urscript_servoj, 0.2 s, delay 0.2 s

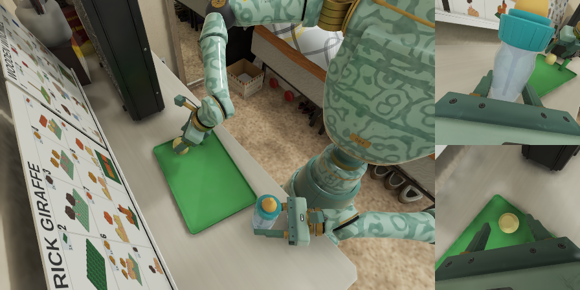R joints 83 59 -105 103 76 -99 -35, 481 -425 62, 29 -51 -81, -86 -51 1, 76. L joints 32 14 -56 83 -135 14 -19, 518 -83 50, 58 -79 -20, -81 -59 1, 55. Torso joints 475. Base. Camera 750 -9 692, -42 -40 -81, -68 73 -1
servoj([1.4474, 1.0254, -1.8283, 1.7964, 1.3219, -1.7314, -0.6141]) # right
rq_move(78) # right
servoj([0.5623, 0.2459, -0.9831, 1.4497, -2.3638, 0.2435, -0.3386]) # left
rq_move(127) # left
set_torso([0.475])
set_base([0.000, 0.000, 0.0000])

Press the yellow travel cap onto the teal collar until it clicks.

servoj([1.3779, 0.9987, -1.8361, 1.7114, 1.2336, -1.6264, -0.6496]) # right
servoj([0.5643, 0.2460, -0.9872, 1.4464, -2.3567, 0.2354, -0.3387]) # left
rq_move(150) # left
set_base([0.000, 0.000, 0.0001])
